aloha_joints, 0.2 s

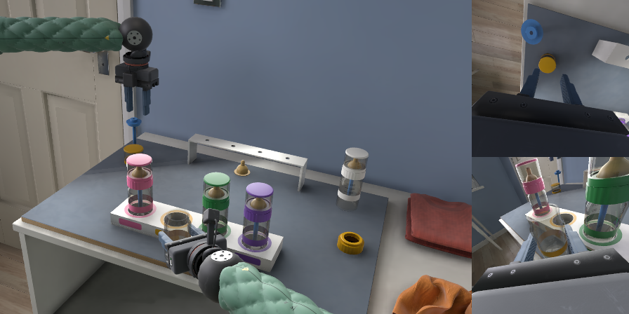R joints 86 56 -107 135 -16 -7 -89, 573 1 74, 27 94 -22, 96 -27 -1, 55. L joints 108 62 -102 101 -81 92 -118, 768 426 174, -1 -1 -100, 41 -91 0, 42. Torso joints 488. Base. Camera 63 -633 675, 65 61 -45, 71 -70 6
[1.892, 1.083, -1.782, 1.756, -1.408, 1.612, -2.061, 0.38, 1.503, 0.971, -1.871, 2.355, -0.284, -0.126, -1.546, 0.50, 0.488, 0.000, 0.000, 0.000]

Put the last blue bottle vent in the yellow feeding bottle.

[1.881, 1.095, -1.791, 1.670, -1.427, 1.609, -2.159, 0.38, 1.505, 0.972, -1.871, 2.356, -0.283, -0.125, -1.545, 0.45, 0.487, 0.000, 0.000, 0.000]
